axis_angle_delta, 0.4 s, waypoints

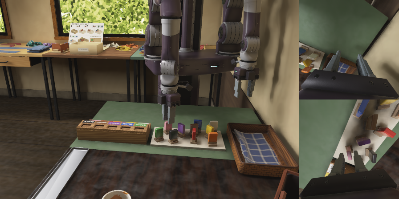R 311 -201 75, 1 0 -100, 96 29 1, 30. L 276 161 146, 0 0 -100, 6 100 0, 50. Base. Camera 1214 -479 525, -91 20 -36, 21 98 0

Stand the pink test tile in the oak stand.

right position: 0.1 0.0 -1.9; rotation: 0.08 -1.00 -0.01 0.1
left position: 0.0 0.0 0.0
base: 0.0 0.0 0.0
